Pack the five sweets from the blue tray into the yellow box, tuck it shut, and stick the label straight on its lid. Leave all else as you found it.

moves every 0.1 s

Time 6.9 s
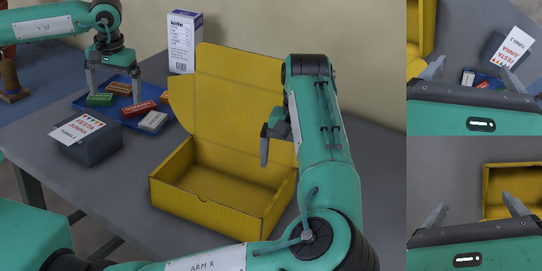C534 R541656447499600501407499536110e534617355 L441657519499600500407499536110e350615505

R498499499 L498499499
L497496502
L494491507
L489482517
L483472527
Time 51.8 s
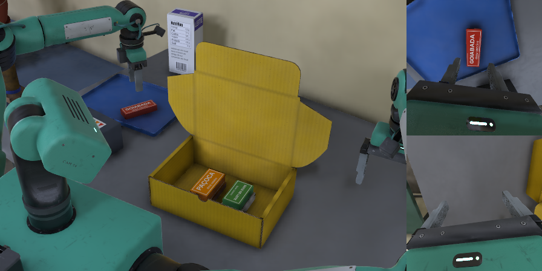C534 R585656432499600501413499549110e565617342 L446685582499600499543500410055e370626527

L500514501501490500500
L499505499501496500500
hold
hold
L499500499
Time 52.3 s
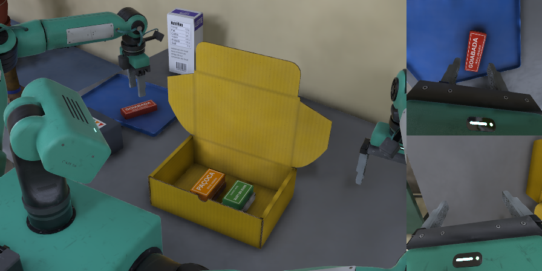C534 R585656432499600501413499549110e565617342 L446689582499600500551501414055e370627528

L499502499500500499504
L499507499
L499515499500500500500
L499524500
L499526500
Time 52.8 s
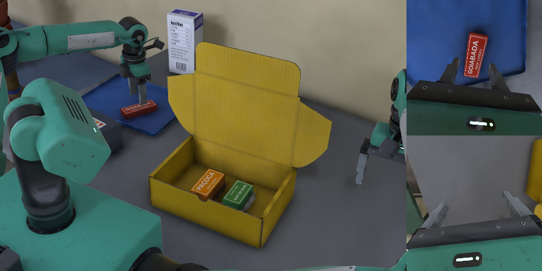C534 R585656432499600501413499549110e565617342 L446697582500600500551500414059e369630529

L499523500
L499517500e501513506
L499513499500501500500e500515506
L499508499e500511504
L499503499
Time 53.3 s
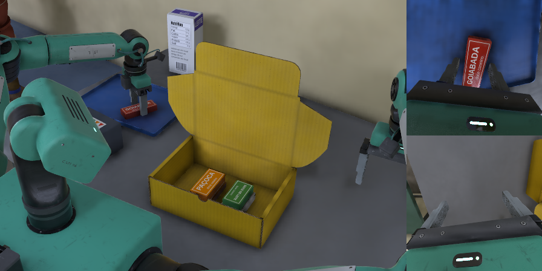C534 R585656432499600501413499549110e565617342 L446705582500600500551500414059e369637531

hold
hold
L499499499500500500477
hold
hold
hold
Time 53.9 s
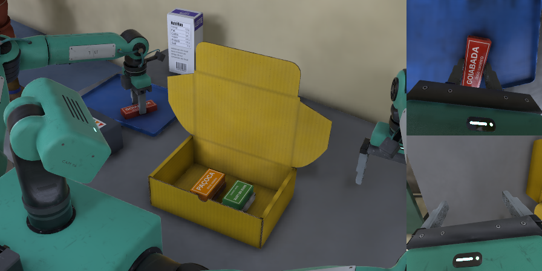C534 R585656432499600501413499549110e565617342 L446705582499600500551500414039e369637531

L499495500500503500500
L499486500500508500495
L499472499500515500500
L499457498501524500500
L499451495501531500500
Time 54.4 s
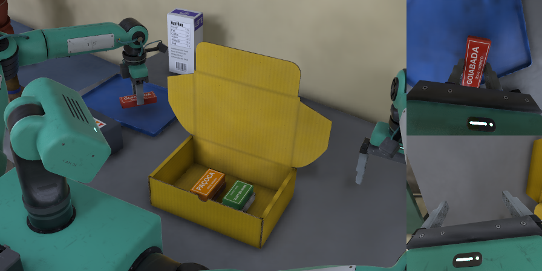C534 R585656432499600501413499549110e565617342 L446694582499600500529501404039e368633530

L498453489500533500500
L497463480499533500500e495488494
L497473470500534500500e489489493
L496484459500534500500e483494494
L495493451499534500500e479498494
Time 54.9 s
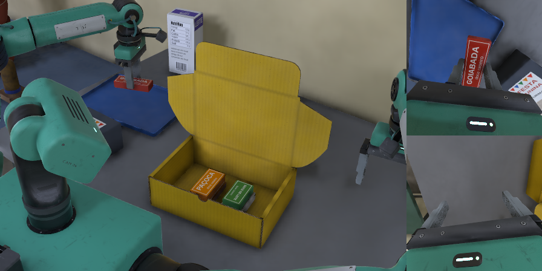C534 R585656432499600501413499549110e565617342 L445676569500600501465501406039e362627526

L495497446499534500500
L495499444500533500500
L495500443500533500500
L495500443499534500500e487501497
L499500445499534500500e494499498
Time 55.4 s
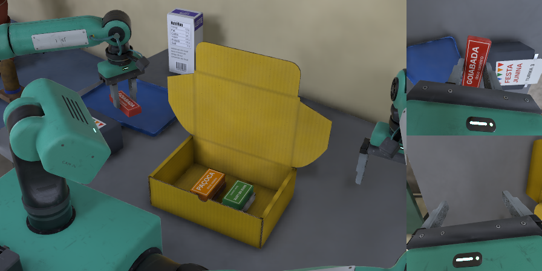C534 R585656432499600501413499549110e565617342 L443675539500600501415501447039e351628524

L505500448499534500500e503498500
L515500452499534500500e515497503
L525500458499534500500e528495506
L535500463499533500500e540494507
L544500467500533500500e550495507
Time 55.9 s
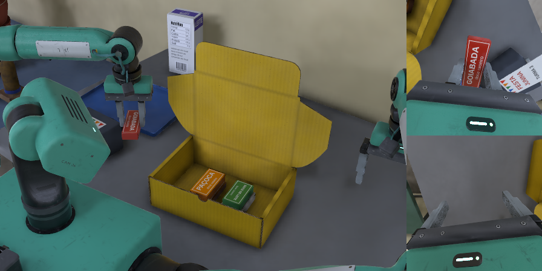C534 R585656432500600501413499549110e565617342 L453675514500600500400500510039e361625525

L550499468500530500500e557495505
L554499466500525500500e563495501
L556499464500518499500e564494496
L557500464500509499500e564495491
L552508468500503499500e559498488
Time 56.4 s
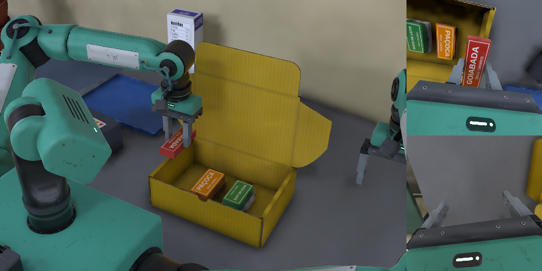C534 R586656432499600501413499549110e565617342 L484675495499600500413499549039e396621523

L545523472e552506490
L531532481e538512495
L514534491e521514501
L502529498e509513504
L498522500
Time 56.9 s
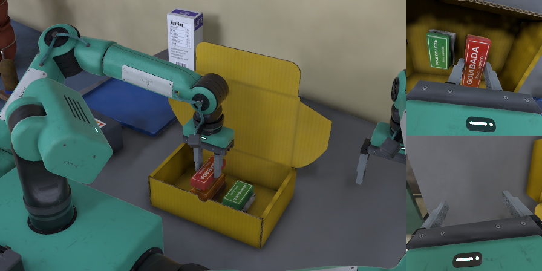C534 R585656432499600501413499549110e565617342 L499691486500600500413500549039e413626521

L498513500
L499504499
hold
hold
L498499500
hold
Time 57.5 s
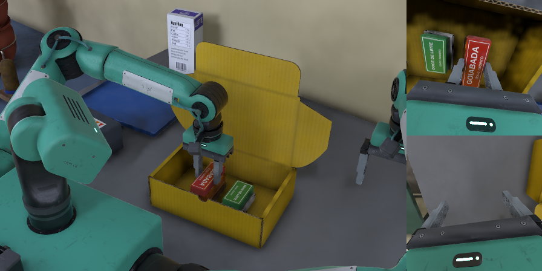C534 R585656432499600501413499549110e565617342 L499695486500600500413500549039e413628522

L499499500500500500510
hold
hold
hold
L498498499
L498491499
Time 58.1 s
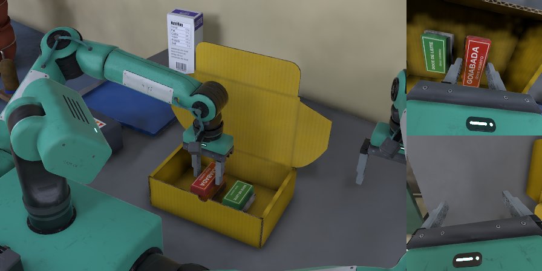C534 R585656432499600501413499549110e565617342 L499695486500600500413500549049e414628522

L498481500
L499468500
L498459499
L498464499e498485492
L498475500e499489493
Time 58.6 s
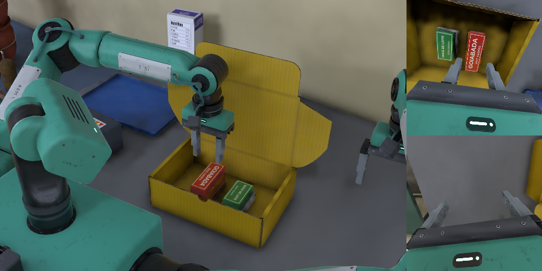C534 R585656432499600501413499549110e565617342 L499678486500600500413500549049e411621519

L499488500
hold
hold
L498499499
hold
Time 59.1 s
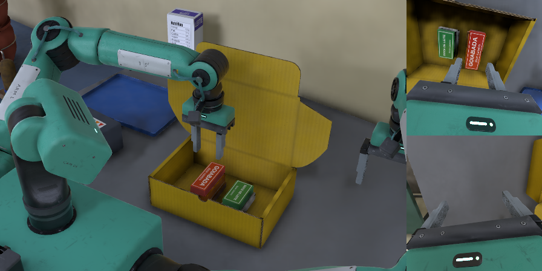C534 R585656432499600501413499549110e565617342 L499675486500600500413500549049e411620518

hold
B496501504
B485505517
B470510534
B458513547
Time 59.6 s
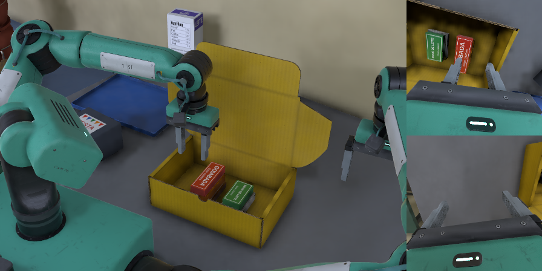C534 R576657437499600500410499543110e562617344 L486676485499600500410500543049e399620512

B451515555
B451515555
B457513549
B469509536
B483505519
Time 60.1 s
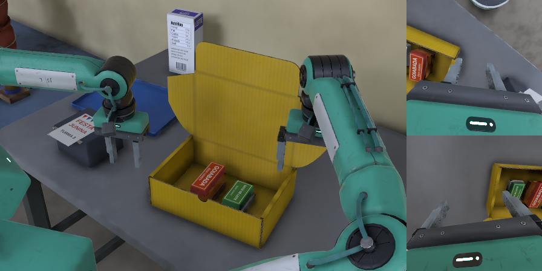C534 R548655445500600501403500526110e552617353 L451675476500600500403500526049e360620487

hold
hold
hold
hold
hold
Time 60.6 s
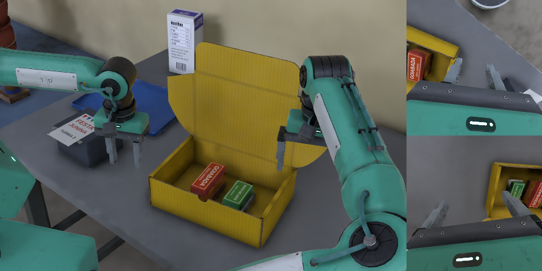C534 R549656446499600500403499526110e551617353 L451675477500600500403500526049e359620486

hold
hold
hold
hold
R498498499500499500460 L498498500500499500479
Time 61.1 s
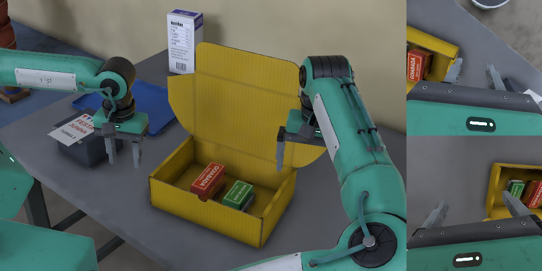C534 R549656446499600500403499526110e551617353 L451675477500600500403500526049e359620486

R500495501501495500460 L497496506498496499500
R503491506503490501460 L496493516495491498500
R506485513504483502460 L494488530492482496500
R509481518506475502460 L492483543488475494500
R510479521507471502480 L491480549486472494500e485511507
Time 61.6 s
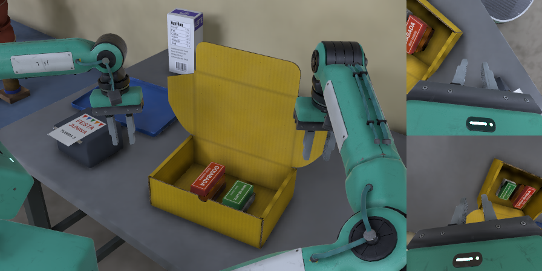C534 R553649452495600507400495494028e552618357 L449669492509599486400508494028e353624489

R511479522507470503500 L492479549486471494500e490509505
R512480523507469503500 L498477548486470494500e498509504
R512482524508470503500 L506477546486471494500e508508503
R512484525508470503500 L517475542486471494500
R512485525507470502500 L526473537487470494500
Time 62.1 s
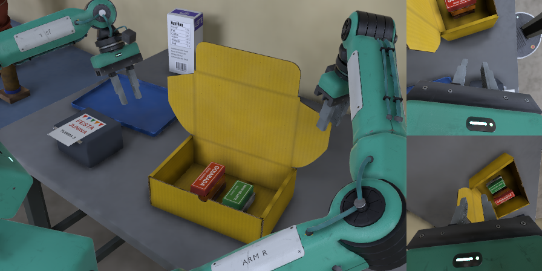C534 R560639466482597515421495439028e552617370 L454657518532590470421508439028e354628490

R511486525507471502500 L533473532487471494500
R510485523507472502500 L536473528488473494500
R507489516505479502500 L528480520491480495500
R503493510504487501500 L518487511495488497500
L508492504498494498500
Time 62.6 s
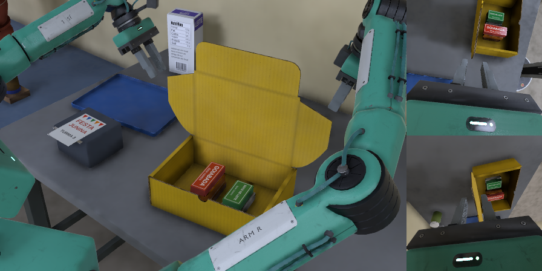C534 R565634476473595515451500413028e550616385 L469646531550581471450499413028e373629488

R498497499501499500500
hold
hold
hold
L499500499
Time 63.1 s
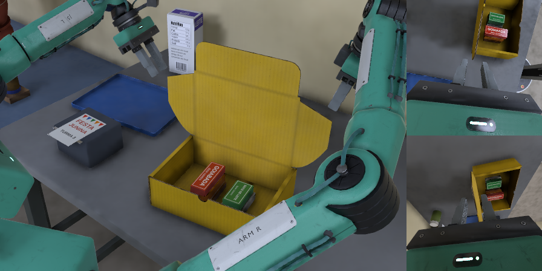C534 R565634476473595516451500413028e550616385 L469646531551581471451500413028e373629488

hold
R497498498
hold
hold
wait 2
Le506510503
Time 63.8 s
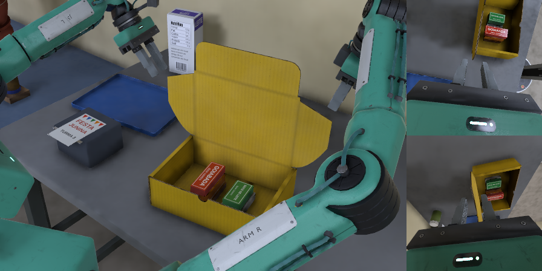C534 R565634476473595516451500413028e550616385 L469646531551581471451500413028e373629488

R498498499 Le507517506
Le508518506
Le509516504
Le510516503
Le511516503
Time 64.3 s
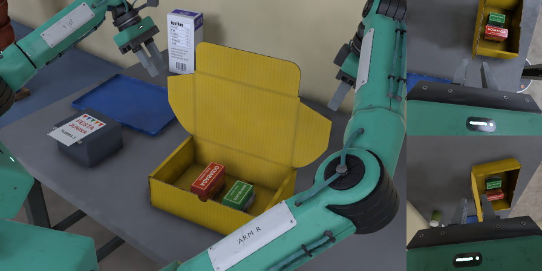C534 R565634476473595516451500413028e550616385 L469646531551581471451500413028e375638491

Le511515502
Le512515501
Le513514500
Le514512500
hold
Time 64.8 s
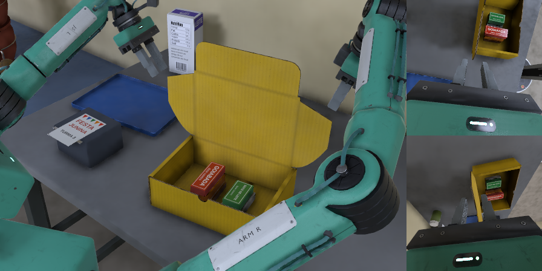C534 R565634476473595516451500413028e550616385 L469646531551581471451500413028e380646492

hold
hold
R498499499 L498500498
R497504500 L501503497
R496510501 L504509496
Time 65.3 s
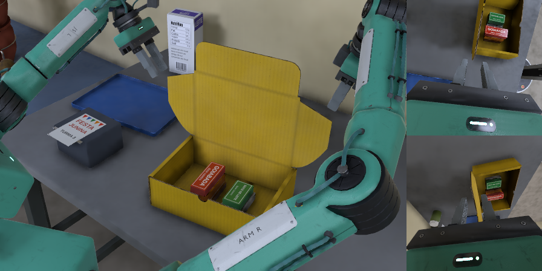C534 R564635476473595516451500413028e550617385 L469647531551581471451500413028e380647492

R494519503 L510516493
R492526505 L513522491
R492525505 L513522491
R493521504 L510518493
R494515502 L507513494
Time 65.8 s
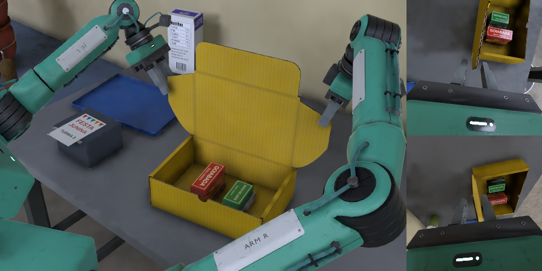C534 R562646479473595516451500413028e553621383 L476657527551581472451500413028e381655494

R495511501 L505509495
R497505500
L499501498
L498499499
hold
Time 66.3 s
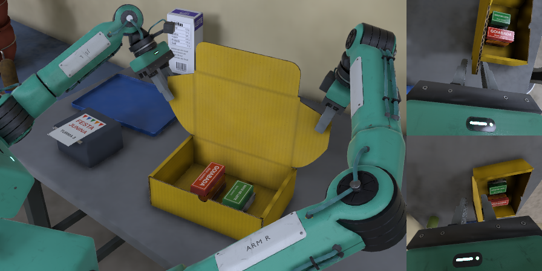C534 R561651480473595516451500413028e554622383 L478660526551581471451500413028e381657494

hold
hold
L498499498
L497499498
hold
hold
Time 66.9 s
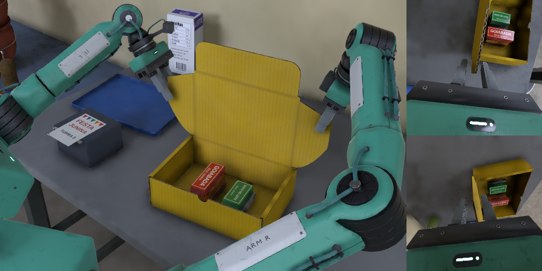C534 R561650480473595516451500413028e554622383 L478660526551581472451500413028e381657494

hold
R498499499500499500472 L499499499500500500472
hold
hold
hold
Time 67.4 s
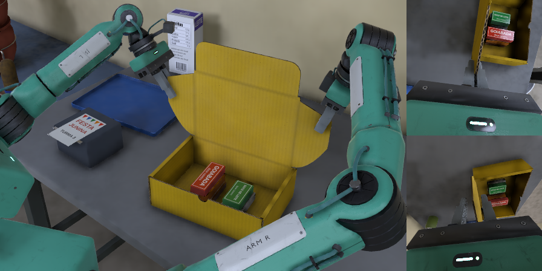C534 R560650480472595515451500413028e554622383 L478660526551581471451500413003e381657494

hold
hold
hold
hold
R498499498500502499500 L498499497500498500500
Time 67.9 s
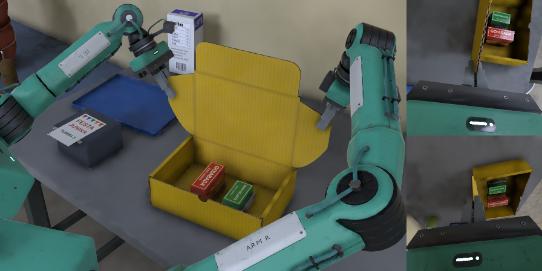C534 R560650480473595516451500413002e554622383 L478660526551581472452500413002e381657494

R498499497500506499500 L497499496500494500500
R496499495500512500500 L497499493500488500500
R494499492500519500500 L496500489500482500500
R491499490500525500500 L496500485500476500500e475513507
R488499490500530500500 L496500483500470500500e477511506
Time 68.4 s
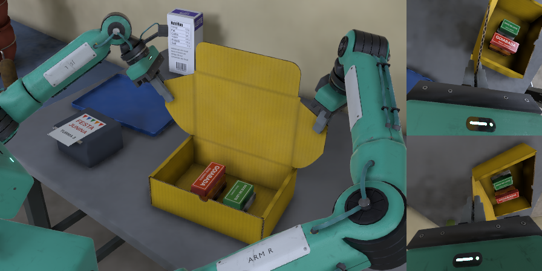C534 R558650476480595524425501434002e555623375 L476660521558581491484501401003e370661498

R486499491500534500500 L499499481499466500500
R484499492500537500500 L501499481499464500500
R482499493500539500500 L504500480499462501500
R481498495500539500500 L506500480499462501500
R481499498500537500500 L508500482500463500500
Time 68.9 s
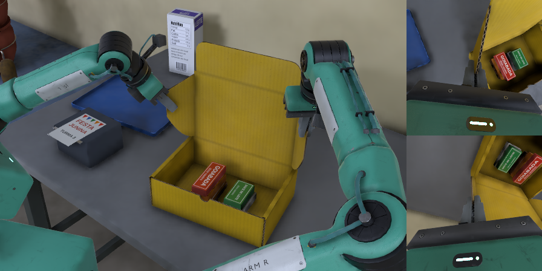C534 R549651473500595532400500500002e552618364 L478660511550581532553500415003e366657498

R482499499501535499500 L509500484501465500500
R482501497505531498500 L508503484503469497500
R481504492511527496500e487484483 L505506482508473494500e521494493
R480508486516521494500 L500511480513479491500
R482512481519514492500 L496514481516486489500
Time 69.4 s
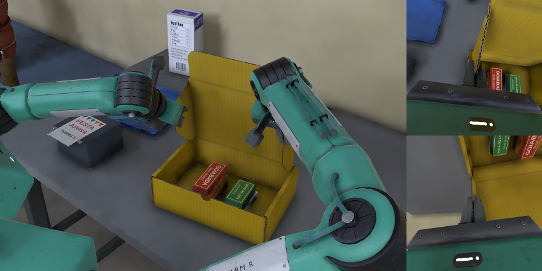C534 R539654469525586544413500549002e545609355 L481664501536566566587500451003e376650494

R484515481520508491500 L494516484518492488500
R487517482520503491500 L493517487518496489500
R490514486516501492500 L493515490515499492500
R492510490511500494500 L495512492511500494500e498502501
R495505494506500496500 L496507495506500497500e500496499
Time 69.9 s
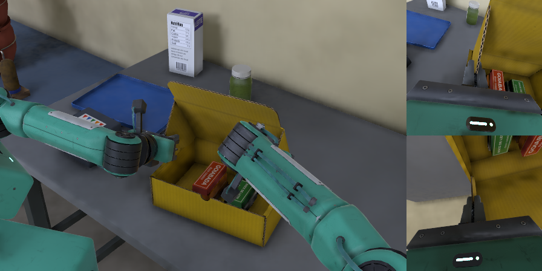C534 R534662461539565566415497553002e548618340 L479671496543538582589497455003e374653495

R497502497 L498502498502500499500e500496499
R498499499500500500500 L499500499
R498498499500500500500
hold
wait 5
R498498499500500500540
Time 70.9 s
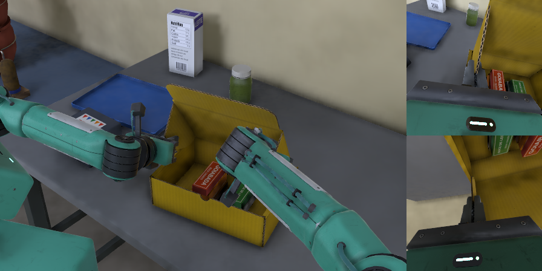C534 R534663461539564566415497553002e549620339 L479671495543537582589498455003e374652495

R498498499500500500540
R498498499500500500540
R499499499500500500540
R499499499500500500540
R498499500500500500535
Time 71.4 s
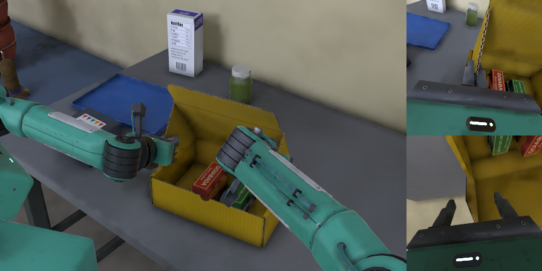C534 R534662461539564566415497553086e549620339 L479672495543537582589498455003e374652495

hold
R499499499
R498496496
R495491492
R491481485499498499500
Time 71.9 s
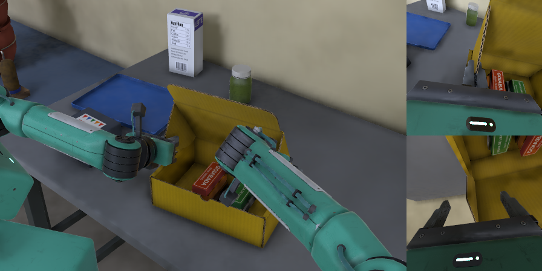C534 R533661459539564566415497552103e548620338 L479672495543537582589498455003e374652495

R486469478498495499500
R484459481494488497500
R485454494487479494500
R487452506482472492500
R489453511480469491500
